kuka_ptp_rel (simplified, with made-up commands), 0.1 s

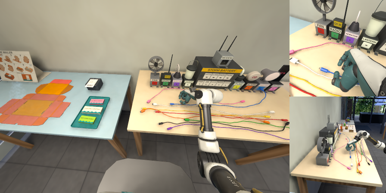R joints 26 15 100 38 -83 16, 563 -209 47, -2 47 -88, 100 4 0, 8, tips 18 30 106, 18 64 108, 6 43 74, -10 40 66, -21 39 59. Torso joints 333. Base. Camera 95 3 582, 67 6 -74, 8 -100 -1

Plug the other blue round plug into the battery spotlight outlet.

PTP_REL {A1 -0.34, A2 -1.28, A3 0.10, A4 -1.24, A5 0.09, A6 -0.26}
